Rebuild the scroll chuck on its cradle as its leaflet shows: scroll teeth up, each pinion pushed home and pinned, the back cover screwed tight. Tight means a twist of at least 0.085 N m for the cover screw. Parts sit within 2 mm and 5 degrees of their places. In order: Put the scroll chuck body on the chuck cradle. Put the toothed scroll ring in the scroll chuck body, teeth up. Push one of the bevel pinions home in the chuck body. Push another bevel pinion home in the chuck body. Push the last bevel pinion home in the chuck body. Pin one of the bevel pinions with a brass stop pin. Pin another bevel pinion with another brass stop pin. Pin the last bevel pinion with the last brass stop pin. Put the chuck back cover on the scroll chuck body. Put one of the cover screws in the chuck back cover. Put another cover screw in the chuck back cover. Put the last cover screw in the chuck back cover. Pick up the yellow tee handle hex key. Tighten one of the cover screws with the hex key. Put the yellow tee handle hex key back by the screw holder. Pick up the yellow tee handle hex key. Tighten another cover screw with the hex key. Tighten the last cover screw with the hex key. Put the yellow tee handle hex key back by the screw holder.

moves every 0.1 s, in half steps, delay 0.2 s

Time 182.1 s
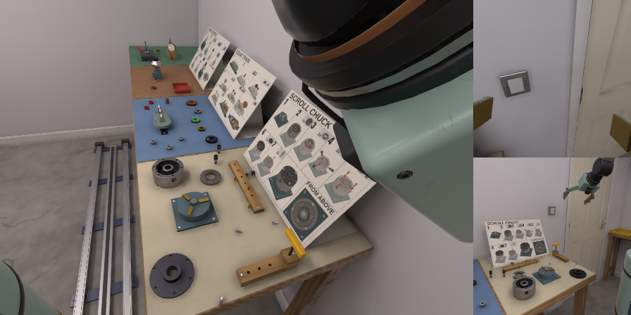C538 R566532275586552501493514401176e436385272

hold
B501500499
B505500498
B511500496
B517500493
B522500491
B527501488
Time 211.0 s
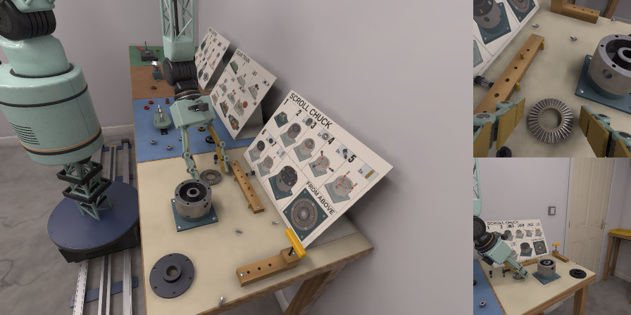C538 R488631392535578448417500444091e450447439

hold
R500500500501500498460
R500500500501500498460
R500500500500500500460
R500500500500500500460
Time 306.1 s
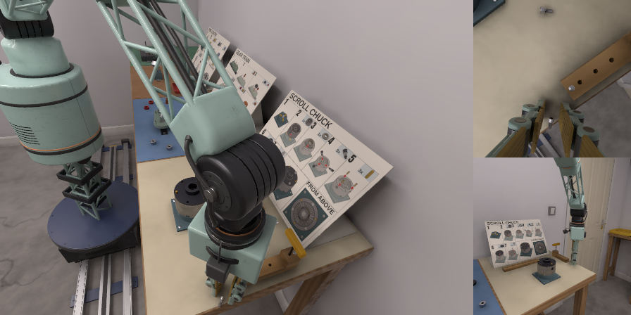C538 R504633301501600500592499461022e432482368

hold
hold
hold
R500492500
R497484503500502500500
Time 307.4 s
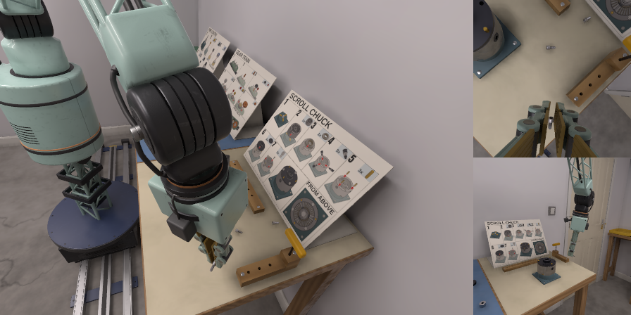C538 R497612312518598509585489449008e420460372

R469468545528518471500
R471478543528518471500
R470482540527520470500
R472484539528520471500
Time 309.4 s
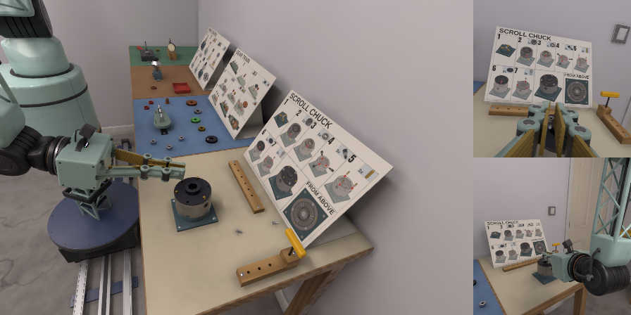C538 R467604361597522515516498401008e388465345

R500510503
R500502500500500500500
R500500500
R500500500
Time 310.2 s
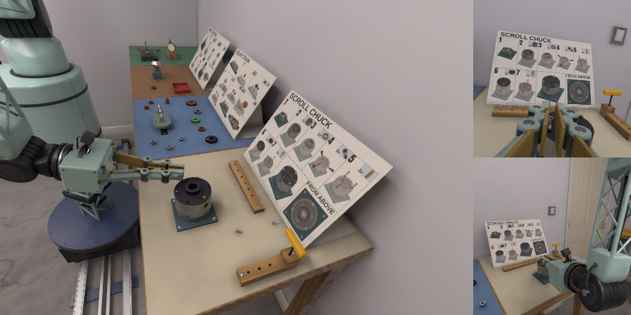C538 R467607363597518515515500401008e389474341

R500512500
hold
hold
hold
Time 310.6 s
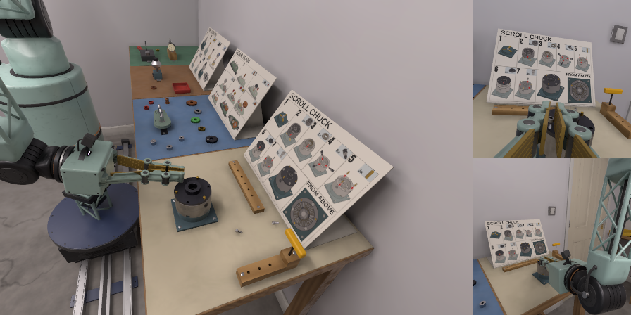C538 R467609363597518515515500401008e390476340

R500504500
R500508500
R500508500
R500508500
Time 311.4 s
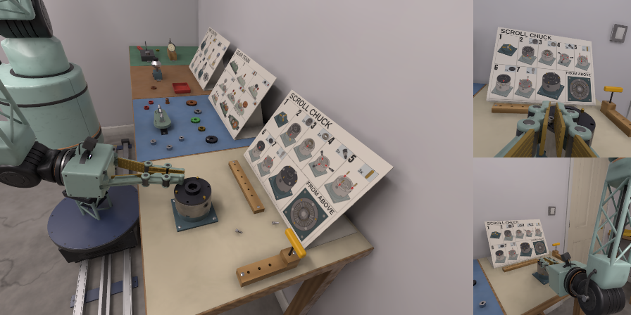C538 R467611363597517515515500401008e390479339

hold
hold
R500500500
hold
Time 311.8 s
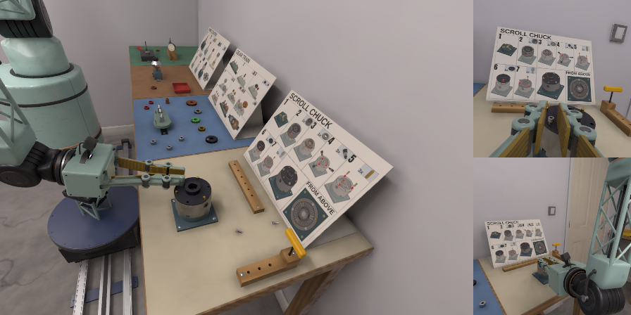C538 R467611363597517514515500401018e390479339

hold
R497494500
R493488499
R490480497499498502500
R491478495496494502500
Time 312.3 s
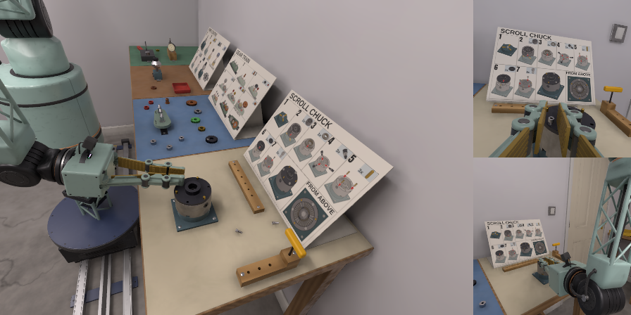C538 R466610363597517514515500401018e390478339

R498478493492488501500
R507478488484482500500
R515478484479476501500
R521480483476472501500
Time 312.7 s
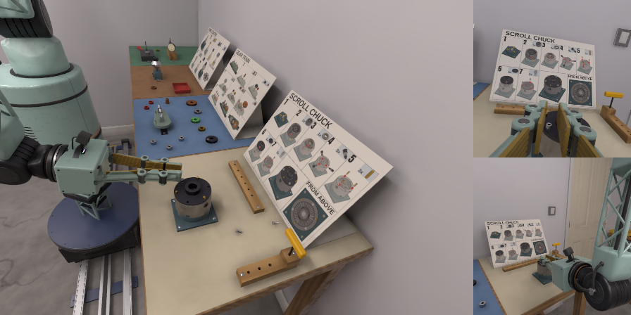C538 R465606362596519519520496402019e387473340

R525480482475470503500
R527480483475468503500
R525480484473470502500
R525484484473470502500
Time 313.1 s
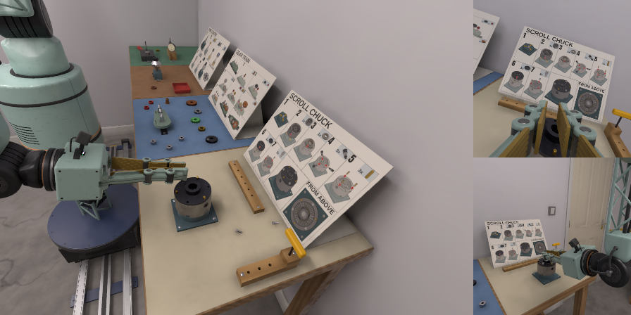C538 R470601358591524534539480410019e386465344

R524488486472472503500
R524492486472472503500
R520498488473472502500
R520502488473470502500
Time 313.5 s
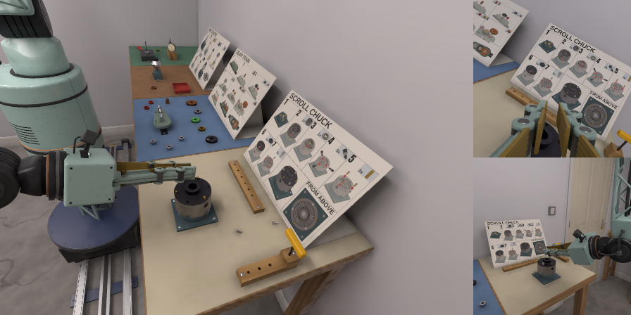C538 R475598355581533548558465427019e388460348

R520504491473470502500
R520502491473472502500
R520502491473472502500
R520502491473472502503
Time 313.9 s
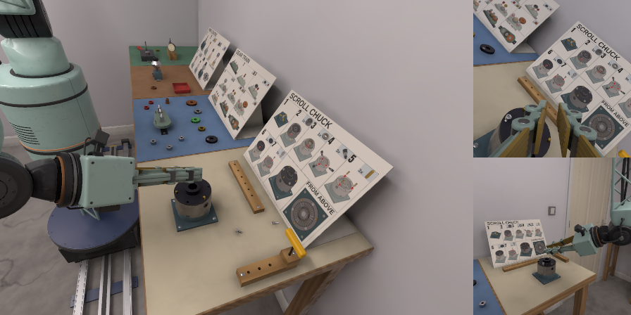C538 R479599352569544558572454449019e392458352

R522502492473472502500
R520502491473472502500
R520502491472470503500
R522502492472470503500
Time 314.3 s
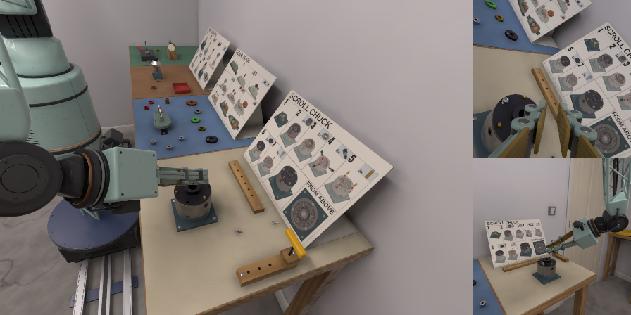C538 R483599350556555562581447474022e397457356

R521502493473470502500
R519502492473470502500
R521502493473472502500
R521502493470472502500
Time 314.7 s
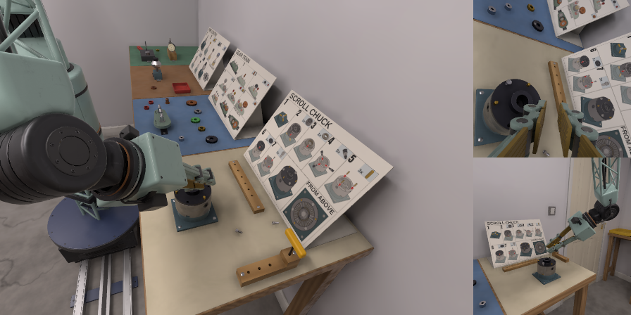C538 R487600348541567561584446503022e404456361

R519502495470470502500
R521502493470470502500
R519504495473470502500
R519504495473470502500
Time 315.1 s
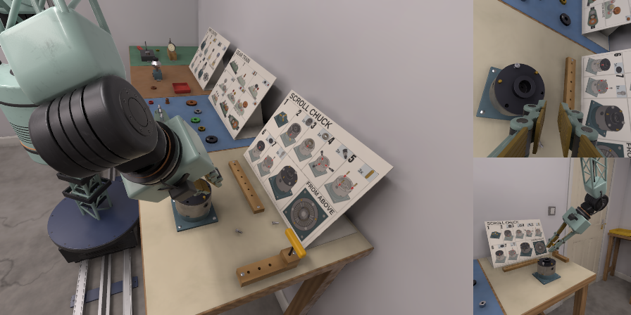C538 R491600347528579555581450531022e410454367

R521504496472470503500
R521504496470470502500
R521510496470470502500
R519518495470470502500
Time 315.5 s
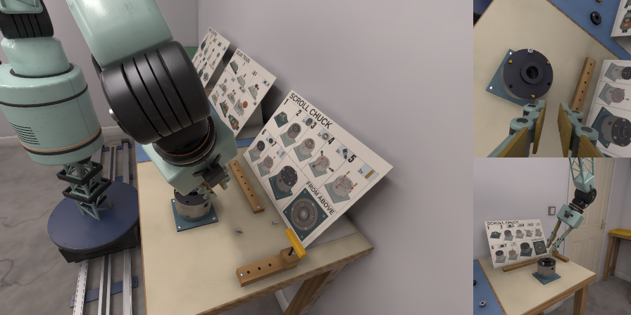C538 R495600346516588544572459556022e416453374

R525528494472470503500
R525538494470470502500
R525546492470470502500
R523548493470470502500
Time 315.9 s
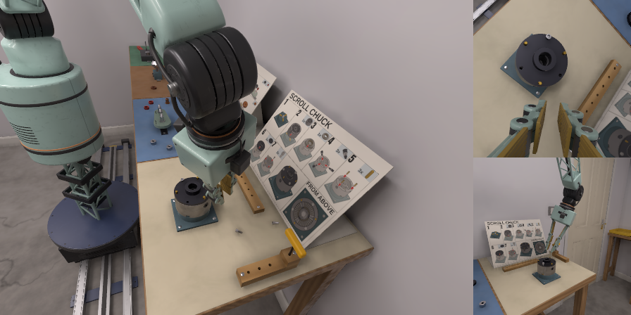C538 R500605344507595530557472577022e423452381

R525548492470470502500
R525550494472472500500
R522546495474476500500
R515542497480482499500
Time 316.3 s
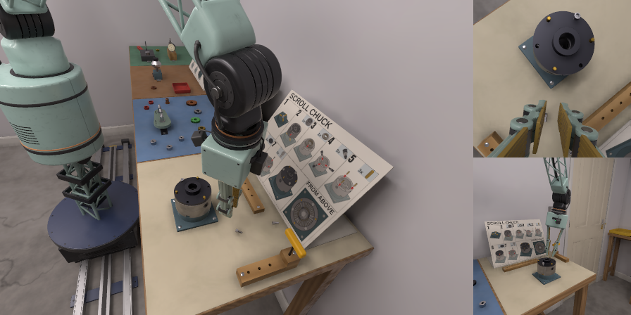C538 R505615343501599512539488591022e431455387

R508530499487488500500
R503522500493494499500
R501510498496498499500
hold
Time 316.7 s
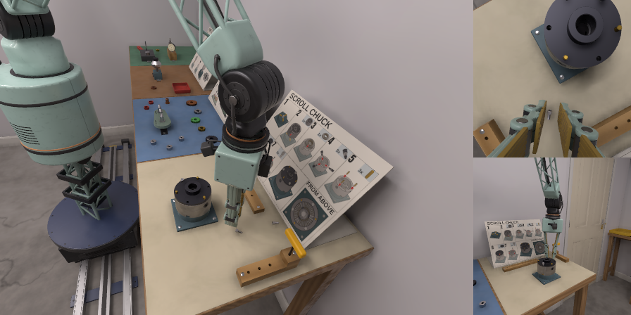C538 R508622342500600502527498596022e436458392

hold
hold
R500514500500502500500
R500526500500504500500
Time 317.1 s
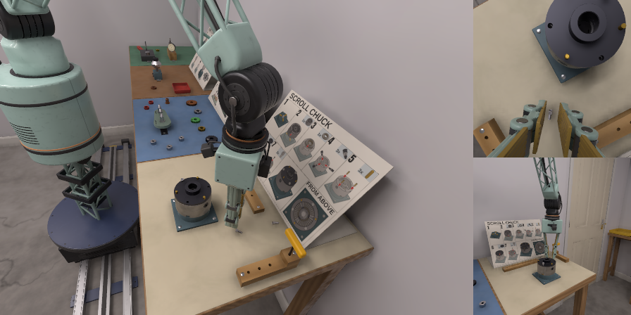C538 R508623342500600500527500596022e437458392

R500542500500504500500
R500544500498504499500
R499536502
R499524502500502500500
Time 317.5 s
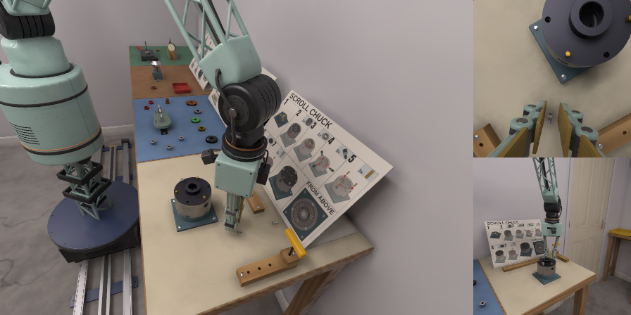C538 R508629342500600500529500596022e438461391

R500508500
hold
hold
hold
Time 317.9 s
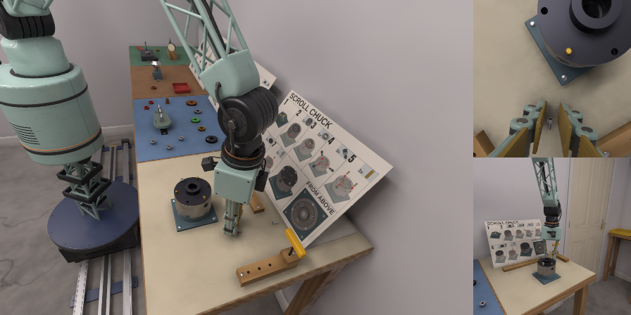C538 R508633342500600500530500595021e440465390

R500500500500500500478
hold
hold
hold
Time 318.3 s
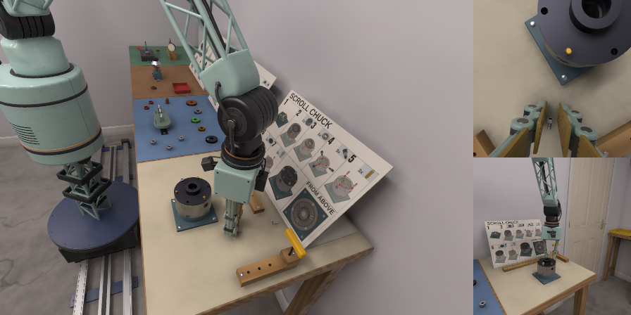C538 R508633342500600500530500595015e440465390

hold
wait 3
R500494500
R500486500499498502500
R499474502496496505500
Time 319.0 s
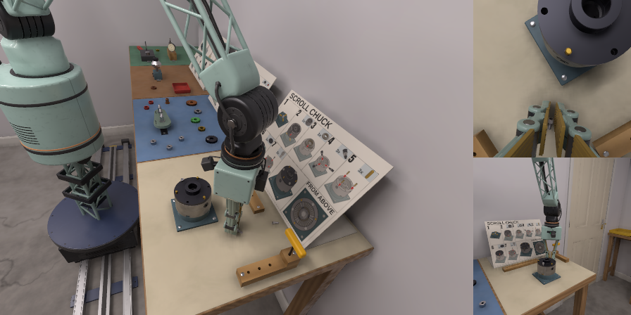C538 R508633342500600500530500595008e440465390

R498466506494490508500
R495462509489484514500
R494460513487478520500
R494460513483476525500
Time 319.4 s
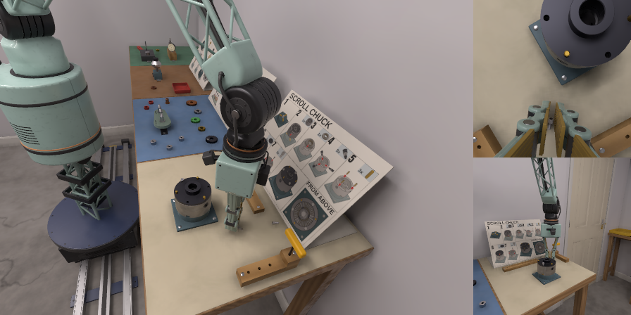C538 R507628342498600498527502596008e439462392

R493460515480474528500
R493464515480472528500
R492466517479472529500
R490468515479472529500
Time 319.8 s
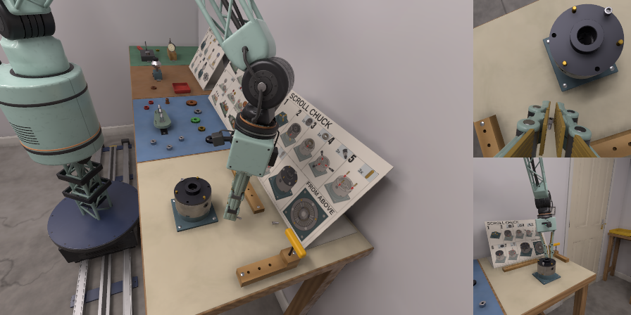C538 R506620345486598487510514599008e442458401

R492472517479472529500
R492478517480472528500
R492484517480472528500
R491484518480472528500
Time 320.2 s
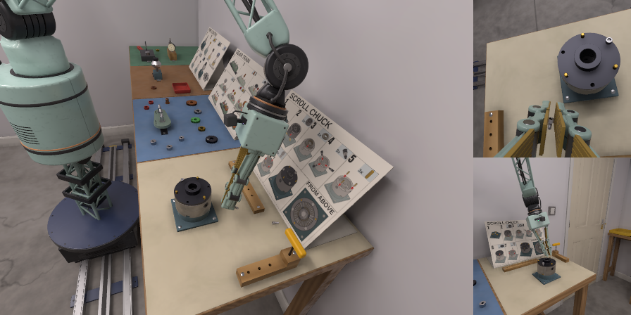C538 R504613348473592471486526596008e448458412

R490484515480472528500
R489484517479472527500
R489486517479472527500
R489486517479470527500
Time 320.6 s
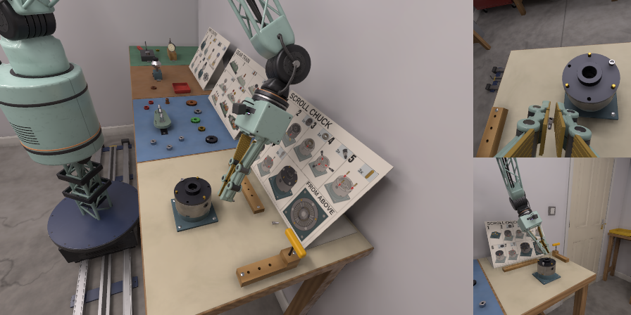C538 R502609351464582454463532587008e453459421

R489486517480472528500
R487486516480472528500
R487484516480472528500
R487484516480472525500
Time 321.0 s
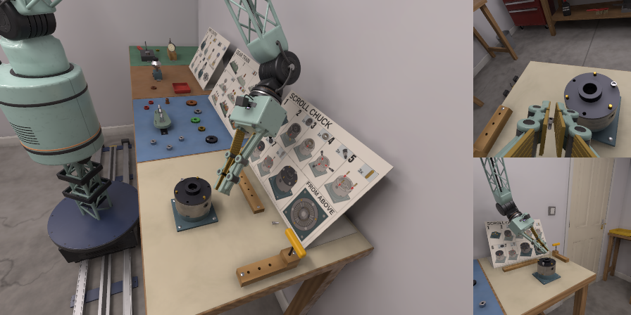C538 R500607355463568437440534573008e457460431

R486486517480472525500
R486490517482474526500
R485494516480474528500
R486498514482474526500
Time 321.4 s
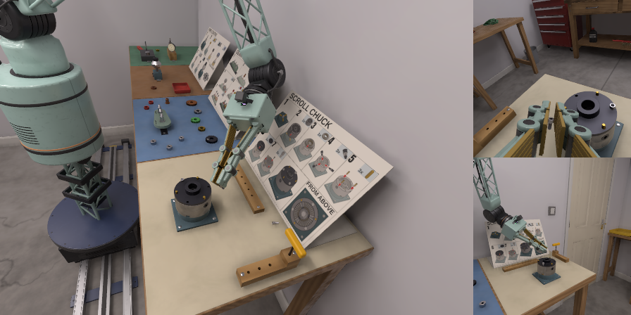C538 R497603358466553422422530554008e460461439

R486502514480472525500
R484502513480472525500
R484504513480472525500
R484506513483474525500
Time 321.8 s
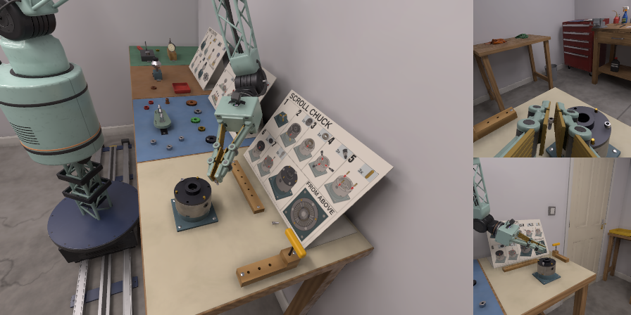C538 R494603361475538411408520534008e463465446

R486510512484478523500
R487512510485482519500
R489516507489488514500
R495516503494492508500
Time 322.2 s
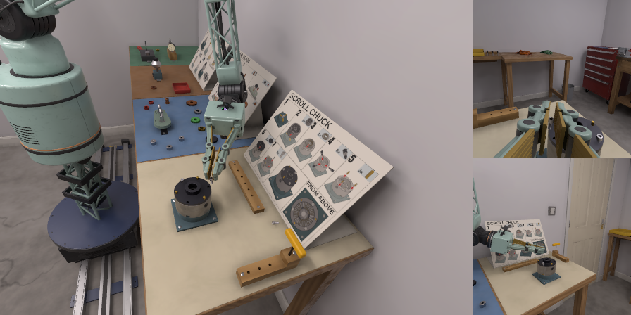C538 R491604363488523403401506514008e467471450

R499512502
R500506500
hold
hold
